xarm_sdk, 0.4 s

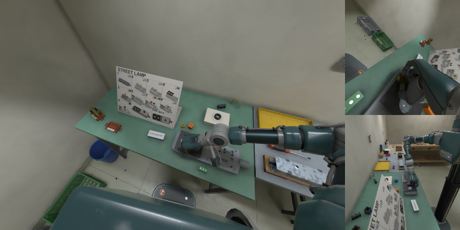R 333 -27 897, 3 2 -100, -10 99 2, 8, tips 13 32 108, 22 64 110, 6 45 69, -10 42 62, -21 41 56. Base. Camera 124 10 1511, 56 12 -82, 20 -98 0
arm.set_servo_cartesian([333.4, -27.3, 896.8, 178.9, 1.6, -174.0])
arm.set_gripper_position(70)
arm.move_thumb(13.5, 31.5, 107.5)
arm.move_index(22.3, 64.0, 109.6)
arm.move_middle(6.4, 44.9, 69.1)
arm.move_ring(-9.8, 41.8, 62.1)
arm.move_little(-21.1, 40.5, 55.7)
base.move(0.0, 0.0, 0.0)

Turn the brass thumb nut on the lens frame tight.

arm.set_servo_cartesian([333.0, -26.7, 895.9, 179.0, 1.6, -174.0])
arm.set_gripper_position(105)
arm.move_thumb(17.1, 27.3, 106.4)
arm.move_index(17.7, 67.0, 108.3)
arm.move_middle(6.4, 44.9, 68.3)
arm.move_ring(-9.8, 41.8, 61.2)
arm.move_little(-20.8, 40.6, 55.8)
base.move(0.0, 0.2, 0.0)
